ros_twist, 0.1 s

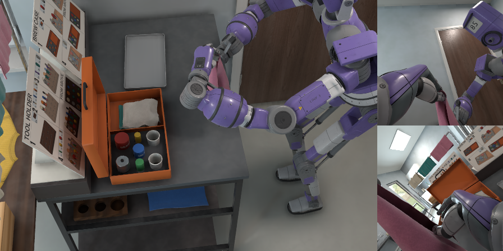R 535 47 1011, 14 97 -18, 99 -14 0, 28, tips 15 25 124, 21 68 125, 4 68 126, -12 69 122. L 498 69 1197, -47 -66 -59, 0 67 -74, 0, tips 14 -41 125, 18 -51 126, 4 -50 125, -12 -47 121. Base. Camera 718 1292 2507, -6 -58 -81, -99 12 -2

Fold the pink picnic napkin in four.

right_twist: {linear: {x: 0.000, y: 0.000, z: 0.000}, angular: {x: 0.00, y: 0.00, z: 0.00}}
right_gripper: {position: 0.028}
right_thumb: {thumb_x: 0.000, thumb_y: 0.000, thumb_z: 0.000}
right_index: {index_x: 0.000, index_y: 0.000, index_z: 0.000}
right_middle: {middle_x: 0.000, middle_y: 0.000, middle_z: 0.000}
right_ring: {ring_x: 0.000, ring_y: 0.000, ring_z: 0.000}
left_twist: {linear: {x: 0.000, y: 0.000, z: 0.000}, angular: {x: 0.00, y: 0.00, z: 0.00}}
left_gripper: {position: 0.000}
left_thumb: {thumb_x: 0.000, thumb_y: 0.000, thumb_z: 0.000}
left_index: {index_x: 0.000, index_y: 0.000, index_z: 0.000}
left_middle: {middle_x: 0.000, middle_y: 0.000, middle_z: 0.000}
left_ring: {ring_x: 0.000, ring_y: 0.000, ring_z: 0.000}
cmd_vel: {linear: {x: 0.000, y: 0.000}, angular: {z: 0.00}}
